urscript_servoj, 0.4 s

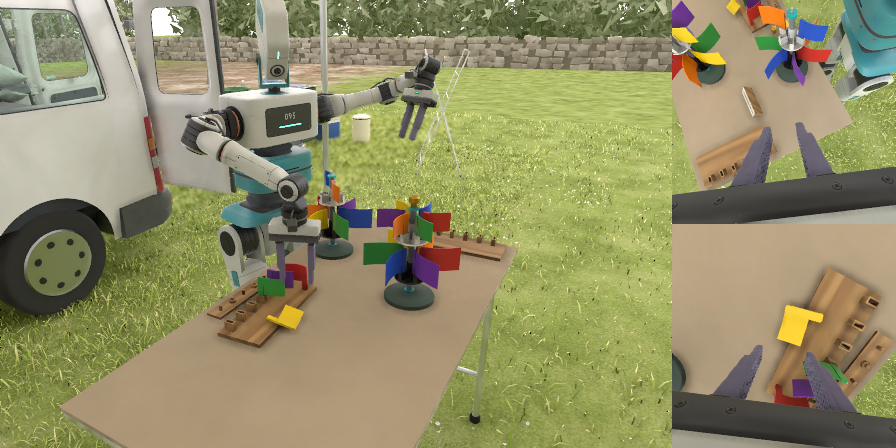R joints 101 41 -124 68 -69 70 74, 555 -342 901, -3 2 -100, -80 -60 1, 66. L joints 115 74 -89 94 -57 104 -63, 399 341 1159, -2 -42 -91, -100 5 1, 38. Torso joints 404. Base. Camera 1439 -1085 1527, -65 66 -38, 71 70 -1
servoj([1.7579, 0.7125, -2.1650, 1.1845, -1.2098, 1.2204, 1.2837]) # right
rq_move(123) # right
servoj([1.9984, 1.2948, -1.5605, 1.6484, -0.9908, 1.8100, -1.0925]) # left
rq_move(180) # left
set_torso([0.404])
set_base([0.000, 0.000, 0.0000])

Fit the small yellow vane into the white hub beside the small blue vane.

servoj([1.6536, 0.5850, -2.2058, 1.0921, -1.3409, 1.2221, 1.4802]) # right
servoj([2.0018, 1.2932, -1.5584, 1.6460, -0.9881, 1.8145, -1.0902]) # left
set_torso([0.402])
set_base([0.000, 0.000, -0.0003])
